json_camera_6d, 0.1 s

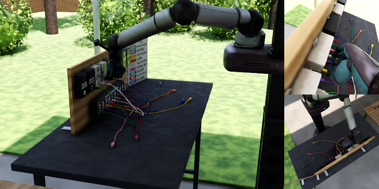R -161 -64 1736, -34 90 27, 34 -15 93, 1, tips 18 35 106, 20 57 108, 7 45 62, -10 43 55, -22 42 51. Base. Camera 645, 0 -95 -31
{"arm": {"position": [-0.161, -0.064, 1.736], "rotation": [-0.875, -0.411, 0.254, 0.341, -0.153, 0.928], "gripper": 0.001, "thumb": [0.018, 0.035, 0.106], "index": [0.020, 0.057, 0.108], "middle": [0.007, 0.045, 0.062], "ring": [-0.010, 0.043, 0.055], "little": [-0.022, 0.042, 0.051]}, "base": [0.000, 0.000, 0.000]}

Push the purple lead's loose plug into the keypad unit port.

{"arm": {"position": [-0.167, -0.065, 1.737], "rotation": [-0.876, -0.411, 0.251, 0.338, -0.153, 0.929], "gripper": 0.001, "thumb": [0.020, 0.045, 0.101], "index": [0.021, 0.045, 0.102], "middle": [0.007, 0.045, 0.063], "ring": [-0.010, 0.043, 0.056], "little": [-0.022, 0.042, 0.051]}, "base": [0.000, 0.000, 0.000]}
